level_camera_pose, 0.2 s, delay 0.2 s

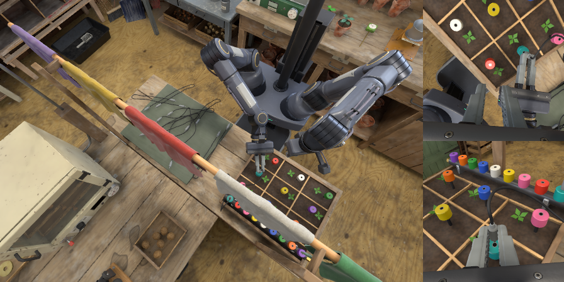R 171 866 215, 5 49 -87, -100 0 -6, 11. L 262 708 232, -8 100 6, -98 -6 -16, 20. Base. Camera 1018, -5 92 38, 100 5 0
R543717304505549413400500494011 L566677308492600506402494484020 B500500500

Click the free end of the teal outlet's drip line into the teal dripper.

R543722304505549413400500494000
